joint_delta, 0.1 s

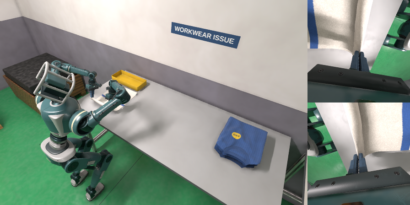R joints 118 27 -117 100 130 -83 -29, 381 -102 885, -33 -1 -94, 94 -1 -33, 4. L joints 119 35 -118 105 126 -84 -31, 376 146 883, -31 0 -95, -95 0 31, 4. Torso joints 259. Base. Camera -340 -1067 1923, 62 43 -66, 58 -82 0

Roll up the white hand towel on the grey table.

R473481502438534455462501 L472482503443535458468497 T499 B500500500
